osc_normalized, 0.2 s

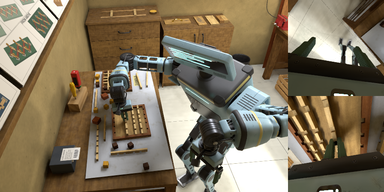R 472 -267 52, -13 5 -99, 88 -46 -13, 9. L 477 337 252, 0 0 -100, 0 -100 0, 110. Base. Camera 956 653 1057, -44 -64 -63, -81 58 -3

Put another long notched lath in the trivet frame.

[0.008, 0.016, -0.007, 0.013, -0.006, 0.000, 0.99, 0.000, 0.000, 0.000, 0.000, 0.000, 0.000, -1.00, 0.000, 0.000, 0.000]
